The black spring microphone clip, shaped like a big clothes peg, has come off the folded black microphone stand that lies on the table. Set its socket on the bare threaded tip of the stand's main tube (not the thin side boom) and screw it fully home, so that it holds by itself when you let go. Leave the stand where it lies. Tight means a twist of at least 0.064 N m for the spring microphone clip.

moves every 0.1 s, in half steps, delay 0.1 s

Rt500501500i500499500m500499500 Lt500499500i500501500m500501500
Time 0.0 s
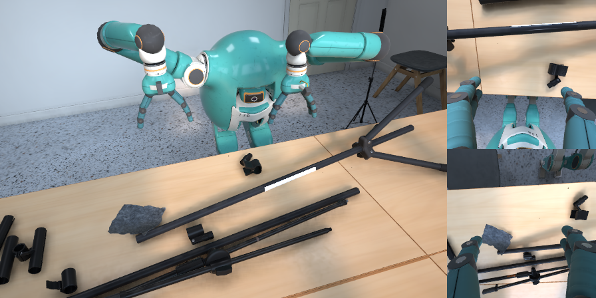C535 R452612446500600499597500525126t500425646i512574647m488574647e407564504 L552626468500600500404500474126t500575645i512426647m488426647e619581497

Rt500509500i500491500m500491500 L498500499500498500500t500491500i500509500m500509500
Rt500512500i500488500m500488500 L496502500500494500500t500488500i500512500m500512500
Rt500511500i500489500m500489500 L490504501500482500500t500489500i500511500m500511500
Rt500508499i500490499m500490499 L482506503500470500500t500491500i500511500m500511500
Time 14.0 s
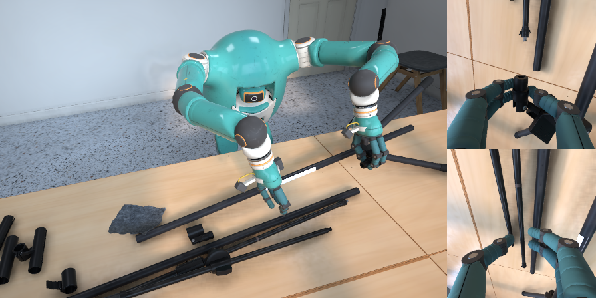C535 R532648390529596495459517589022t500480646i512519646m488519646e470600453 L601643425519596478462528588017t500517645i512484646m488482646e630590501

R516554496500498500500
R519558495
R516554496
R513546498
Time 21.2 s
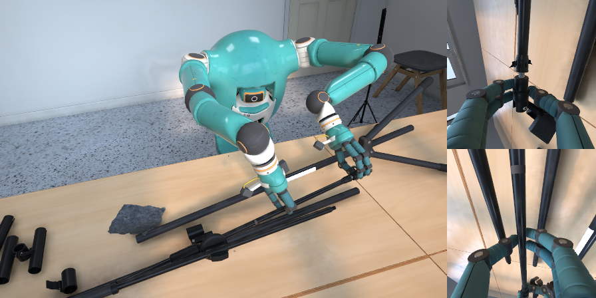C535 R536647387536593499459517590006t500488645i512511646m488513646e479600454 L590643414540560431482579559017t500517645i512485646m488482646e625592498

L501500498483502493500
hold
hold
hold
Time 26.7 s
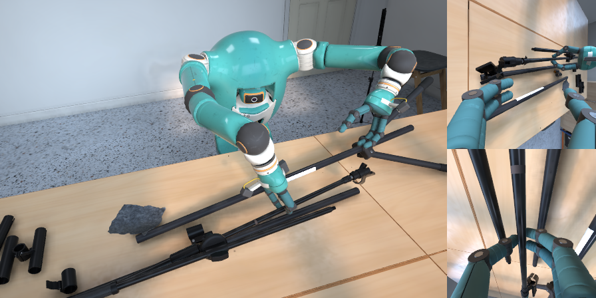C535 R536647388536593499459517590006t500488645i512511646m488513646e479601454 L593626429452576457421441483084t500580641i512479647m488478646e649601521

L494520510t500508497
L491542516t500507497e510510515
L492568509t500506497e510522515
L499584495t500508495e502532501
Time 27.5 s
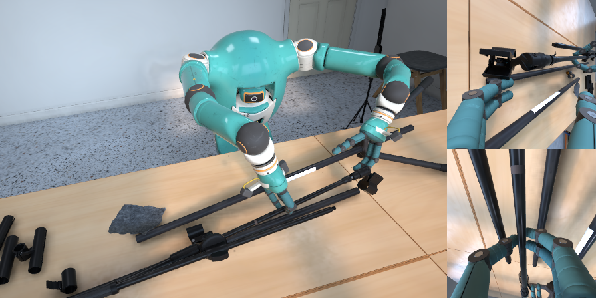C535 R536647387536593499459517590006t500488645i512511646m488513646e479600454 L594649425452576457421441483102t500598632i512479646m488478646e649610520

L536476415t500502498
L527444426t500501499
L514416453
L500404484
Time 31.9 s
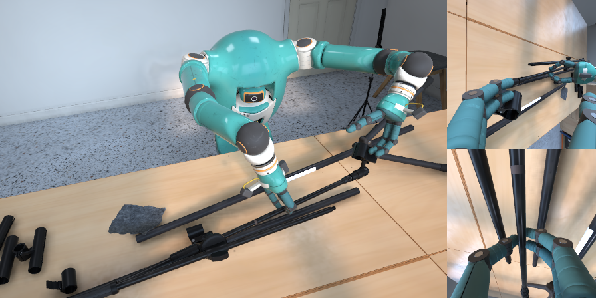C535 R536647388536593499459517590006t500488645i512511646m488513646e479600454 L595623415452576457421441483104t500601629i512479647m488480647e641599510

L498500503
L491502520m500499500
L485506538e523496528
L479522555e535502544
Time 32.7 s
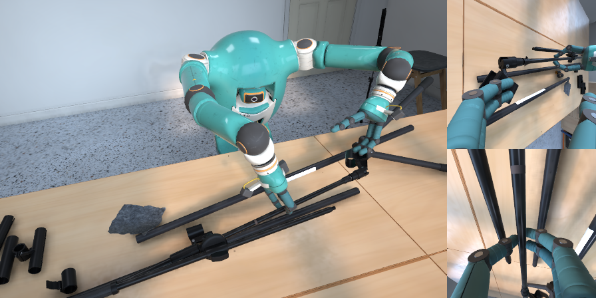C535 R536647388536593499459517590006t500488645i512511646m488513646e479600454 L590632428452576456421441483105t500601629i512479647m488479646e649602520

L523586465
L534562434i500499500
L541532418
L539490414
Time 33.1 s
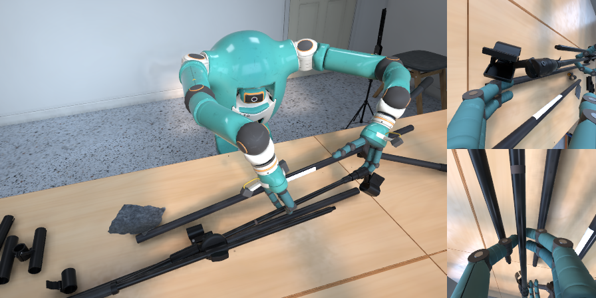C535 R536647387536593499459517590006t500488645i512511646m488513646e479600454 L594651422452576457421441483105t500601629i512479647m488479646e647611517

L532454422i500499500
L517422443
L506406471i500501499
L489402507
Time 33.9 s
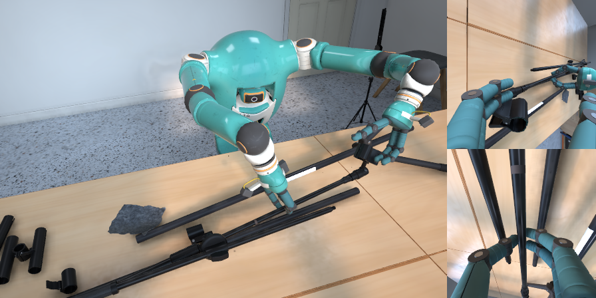C535 R536647388536593499459517590006t500489645i512511646m488513646e479600454 L596625412452576457421441483105t500601629i512479646m488479646e639600508

L467546580e546508560
L481580556
L495590527m500499500
L512596491
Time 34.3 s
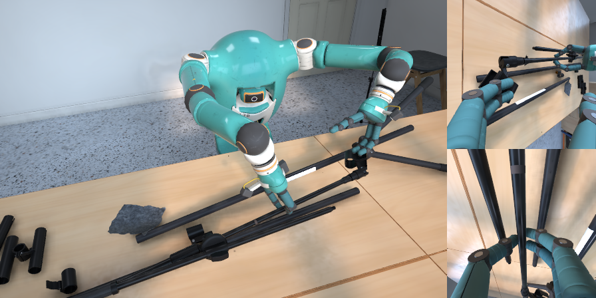C535 R536647388536593499459517590006t500488645i512511646m488513646e479600454 L589633429453576456421441483104t500601629i512479647m488480646e649602520

L526586460
L538558432i500499500
L541526415
L537484413
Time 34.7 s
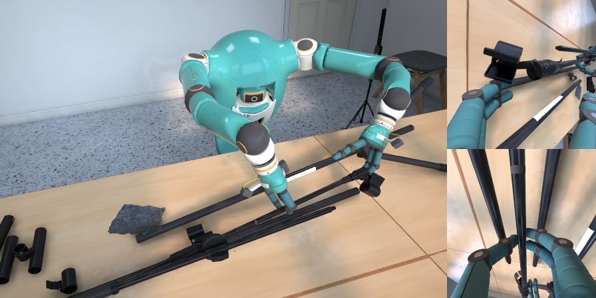C535 R536647387536593499459517590006t500488645i512511646m488513646e479600454 L596652419452576457421441483105t500601629i512479647m488479647e643612513

L530450425
L516418449
L503404476i500501501
L487404511
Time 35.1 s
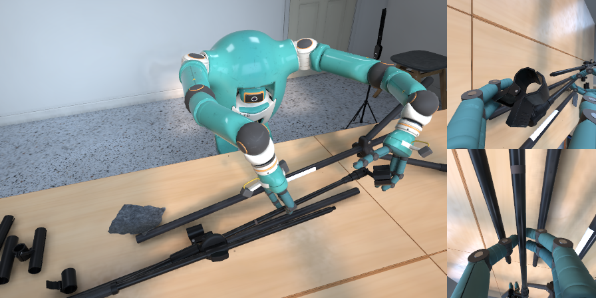C535 R536647387536593499459517590006t500489645i512511646m488513646e479600454 L601642405452576457421441483106t500601629i512478647m488478647e635608504

L474416545i500501500m500501500
Ri500476486 L466444570m500502500
L459478585
L461518586m500501500e554500566
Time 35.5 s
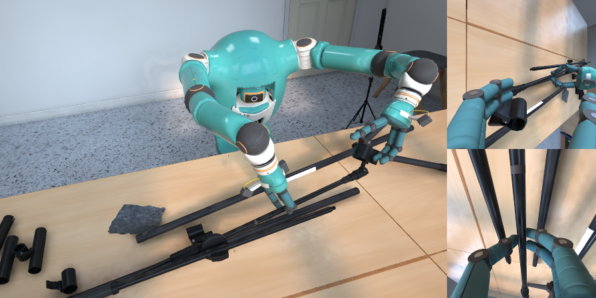C535 R536647388536593499459517590006t500488645i512511646m488513646e479600454 L595624413452576456421441483105t500601629i512479647m488479647e639600508

L468552578m500499500
L483580553
L498596522
L515594486
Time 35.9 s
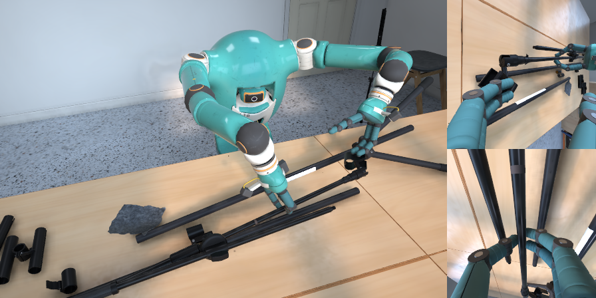C535 R536647388536593499459517590006t500488645i512511646m488513646e479600454 L589634429453576456421441483104t500601629i512479647m488479647e649602520

L528582456i500499500
L536554435
L535526428i500498500
L528500437
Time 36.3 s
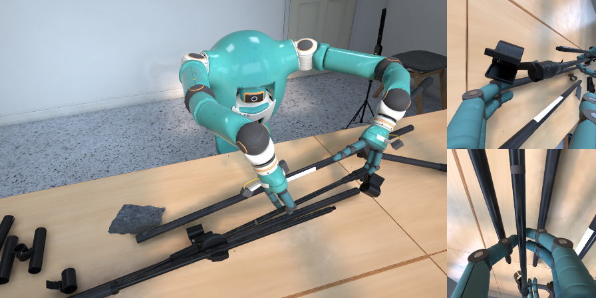C535 R536647387536593499459517590006t500488645i512511646m488513646e479600454 L594652421452576457421441483105t500601629i512479647m488479647e646611516

L519488456
L510488478
L503496495i500502499
Li500504499
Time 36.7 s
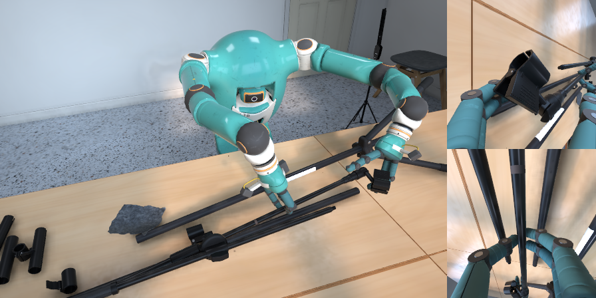C535 R536647387536593499459517590006t500488645i512511646m488513646e479600454 L599651411452577457421441483106t500601629i512477647m488479647e640612509

Li500505499
Li500505500
Li500505500
Li500504501
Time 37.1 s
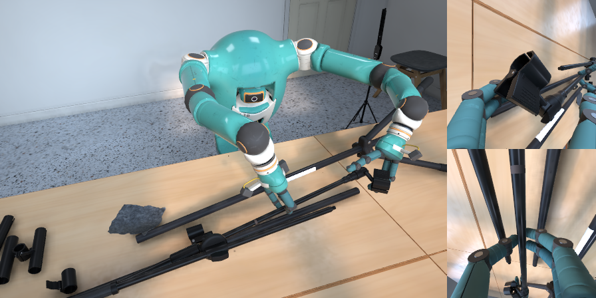C535 R536647388536593499459517590006t500488645i512511646m488513646e479600454 L599651411452576457421441483104t500601629i512480646m488479647e640612509

Li500502501
L498498499i500501500
L502492489i500499499
L506484482i500498498
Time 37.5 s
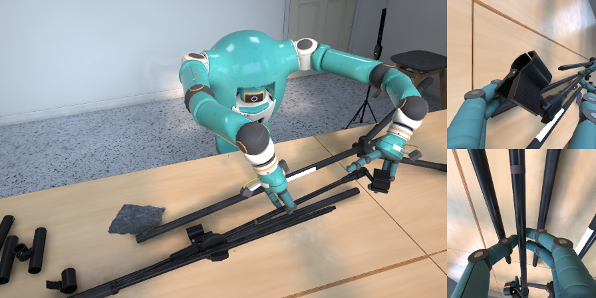C535 R536647388536593499459517590006t500488645i512511646m488513646e479600454 L599651411452576457421441483104t500601629i512480648m488479647e640612509

L508478479i500497498
L507474481i500498498
L505476484i500500499
L504478489i500501501
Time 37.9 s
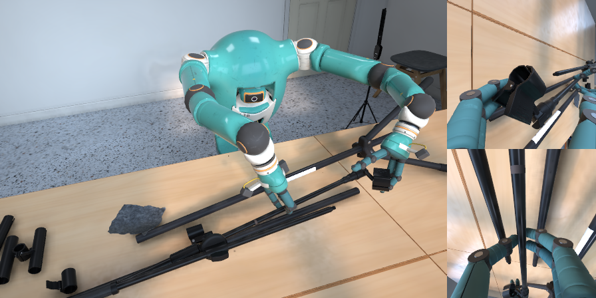C535 R536647388536593499459517590006t500488645i512511646m488513646e479600454 L600647406452576457421441483106t500601629i512477645m488478647e636610505

L502480492m500502500
L501484494m500504499
L502488497m500507499
L502488497i500501500m500509498
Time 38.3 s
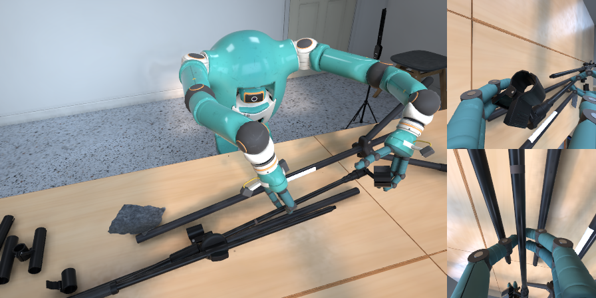C535 R536646387536593499459517590006t500488645i512511645m488512646e479600454 L601643404452577457421441482107t500601629i512478646m488476647e634608503

Lm500511498
Lm500512497
Lm500512497
Lm500511496
L498492499m500509497
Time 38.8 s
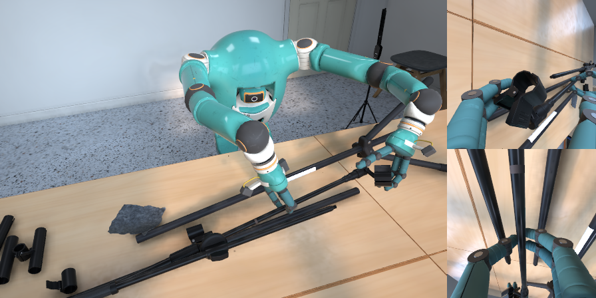C535 R536646387536593498459517590006t500488645i512510645m488512646e479600454 L601643404452576457421441482104t500601629i512479646m488481646e634608503

L497496501m500507497
L500500504m500504499
L506510513m500502500
L516516521m500499501
L532514528500500500500m500496502
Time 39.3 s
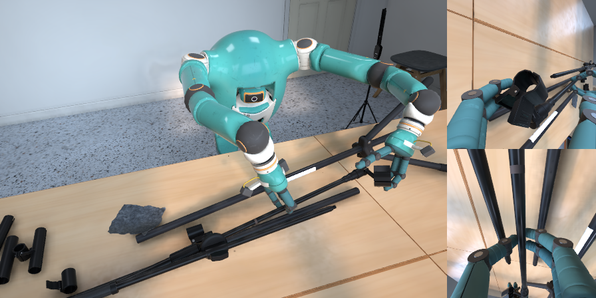C535 R536646387536593499459517590006t500488645i512511645m488512646e479600454 L602644405452576456421441483103t500601629i512479646m488482645e636609505

L544502533m500493502
L527484537m500496501
L502466540m500499500
R500500500 L473452542m500502499e526466531
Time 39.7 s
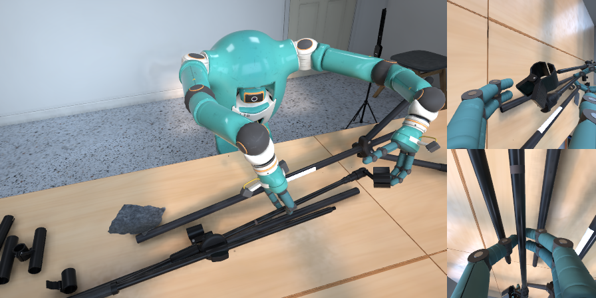C535 R536647388536593499459517590006t500488645i512511645m488512646e479600454 L608644412452576456422440483106t500601629i512479646m488477647e642609511

R500508500499500502500 L454440543e518466525
R501522503498500503500 L446436545e515468523
R501536503497502505500 L446438545
R502548504496502507500 L447442543
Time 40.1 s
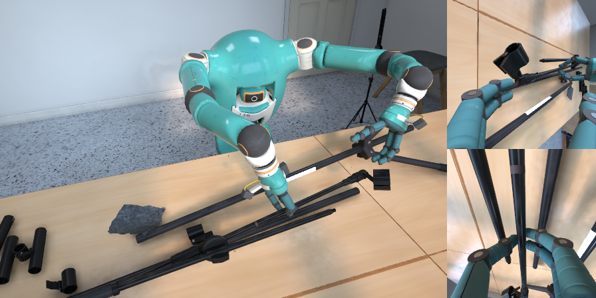C535 R536650387535594498459517589006t500488645i512511645m488512646e479602454 L600632421452576456421441483105t500601629i512479646m488479647e647602518

R503542499496500507500 L450442538
R502542501 L465462528
R502536501498500503500 L481480517
R499528502497500505500 L491492507
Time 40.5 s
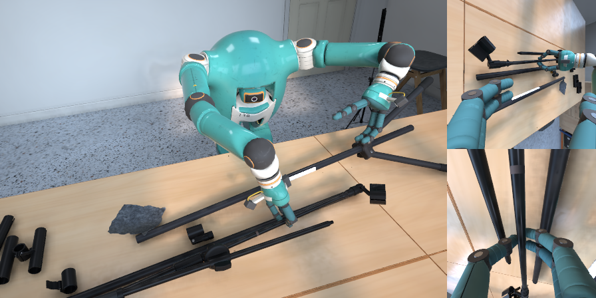C535 R537661388531595497458517589006t500488645i512511645m488512646e479607453 L590621429452576456421441483105t500601629i512479646m488479646e648597520

R499516502
R498506499
R498502499
hold
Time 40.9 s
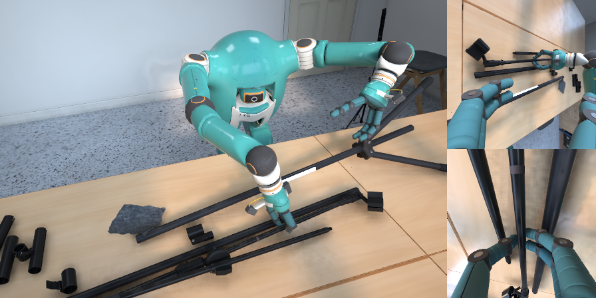C535 R537666388529596496458517589006t500488645i512511645m488512646e479609453 L589620430452576456422440483105t500601629i512479646m488479646e648596520

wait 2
R498498499t500514494i500488495m500489496
Rt500501500i500499500m500499500
Rt500498500i500501500m500501500
Rt500497500i500502500m500502500
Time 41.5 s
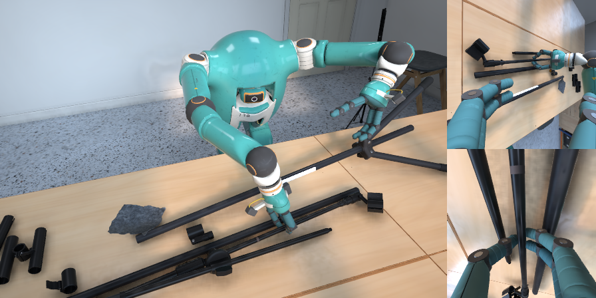C535 R537666388529595495458517589008t500487645i512512646m488513646e479610453 L589620430452576456422440483105t500601629i512479646m488479646e648596520

Rt500497499i500503499m500503499
Rt500495500i500504500m500504500
Ri500505500m500504500
hold
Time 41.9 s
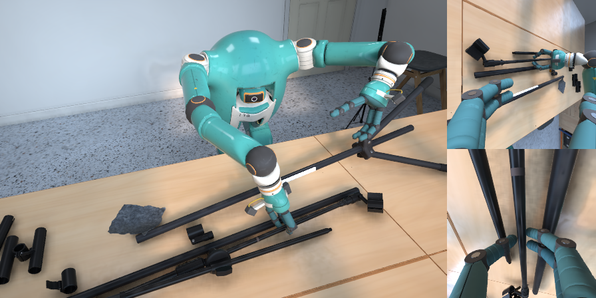C535 R537666388529596495458517589015t500483645i512515646m488516646e479609453 L589620430452576456422440483105t500601629i512479646m488479646e648596520

R501498503t500498500
R499494502
R495482501
R490466501
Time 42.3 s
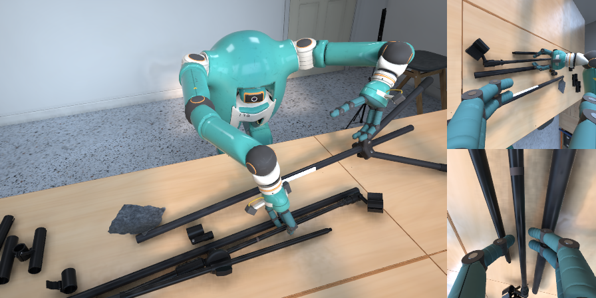C535 R537665388529596495458517589022t500480645i512519646m488519646e478609453 L589620430452576456422440483105t500601629i512479646m488479646e648596520

R488454505
R485446510
R485440514
R485434521
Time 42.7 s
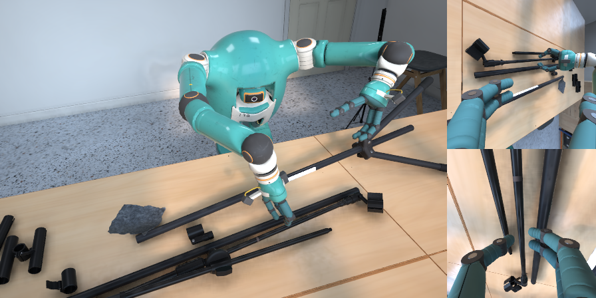C535 R534656389529596495458517589022t500480645i512519646m488519646e473605453 L589620430452576456422440483105t500601629i512479646m488479646e648596520

R487432527
R486434529
R489446523
R494466515
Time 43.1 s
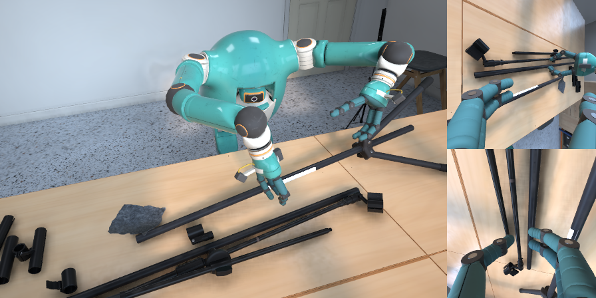C535 R531641395529596495458518589022t500480645i512519646m488519646e465598453 L589620430452576456422440483105t500601629i512479646m488479646e648596520

R499484506
hold
R500500500
hold
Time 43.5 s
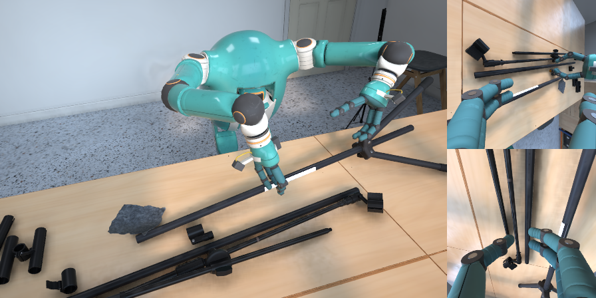C535 R530637397529596495458517589022t500480645i512519646m488519646e463595453 L589620430452576456422440483105t500601629i512479646m488479646e648596520

hold
hold
hold
hold
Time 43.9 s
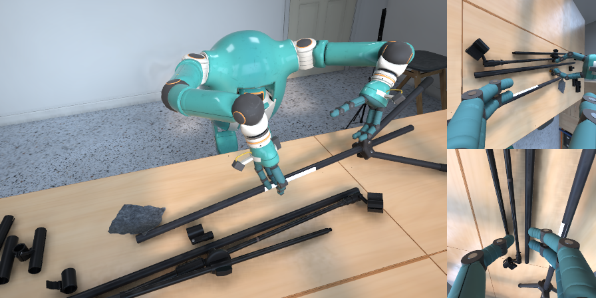C535 R530637397529596495458517589022t500480645i512519646m488519646e463595453 L589620430452576456422440483105t500601629i512479646m488479646e648596520

hold
hold
hold
hold
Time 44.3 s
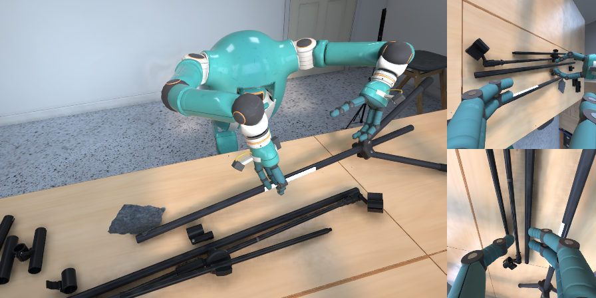C535 R530637397529596495458517589022t500480645i512519646m488519646e463595453 L589620430452576456422440483105t500601629i512479646m488479646e648596520

done
